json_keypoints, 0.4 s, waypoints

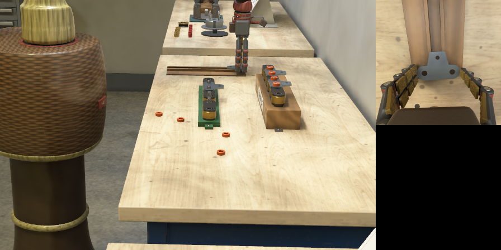R 546 576 28, 0 1 -100, -21 98 1, 98. Base. Camera 891 -1743 623, -22 92 -34, 97 23 1
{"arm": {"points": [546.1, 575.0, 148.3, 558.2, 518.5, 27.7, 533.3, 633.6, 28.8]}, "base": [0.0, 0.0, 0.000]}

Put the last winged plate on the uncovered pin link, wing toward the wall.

{"arm": {"points": [546.0, 569.7, 176.5, 552.0, 517.0, 56.1, 538.9, 624.0, 56.9]}, "base": [0.1, 0.0, 0.000]}
